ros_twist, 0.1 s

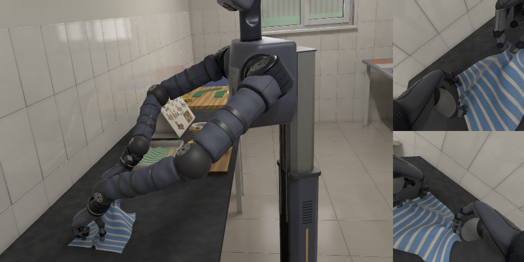R 584 -33 82, 9 12 -99, 98 -20 7, 0, tips 18 41 123, 25 56 126, 10 55 125, -10 43 56, -22 42 51. L 644 118 38, -6 -13 -99, -89 46 -1, 48, tips 15 -15 124, 24 -78 125, 6 -78 125, -10 -40 66, -22 -39 59. Base. Camera 438 1222 706, -14 -94 -31, -98 17 -8

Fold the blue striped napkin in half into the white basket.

right_twist: {linear: {x: 0.000, y: 0.000, z: 0.000}, angular: {x: 0.00, y: 0.00, z: 0.00}}
right_gripper: {position: 0.000}
right_thumb: {thumb_x: 0.000, thumb_y: 0.000, thumb_z: 0.000}
right_index: {index_x: 0.000, index_y: 0.000, index_z: 0.000}
right_middle: {middle_x: 0.000, middle_y: 0.000, middle_z: 0.000}
right_ring: {ring_x: 0.000, ring_y: 0.000, ring_z: 0.000}
right_little: {little_x: 0.000, little_y: 0.000, little_z: 0.000}
left_twist: {linear: {x: -0.015, y: -0.043, z: -0.025}, angular: {x: -0.11, y: 0.01, z: 0.00}}
left_gripper: {position: 0.048}
left_thumb: {thumb_x: 0.000, thumb_y: 0.000, thumb_z: 0.000}
left_index: {index_x: 0.000, index_y: 0.000, index_z: 0.000}
left_middle: {middle_x: 0.000, middle_y: 0.000, middle_z: 0.000}
left_ring: {ring_x: 0.000, ring_y: 0.000, ring_z: 0.000}
left_little: {little_x: 0.000, little_y: 0.000, little_z: 0.000}
cmd_vel: {linear: {x: 0.000, y: 0.000}, angular: {z: 0.00}}
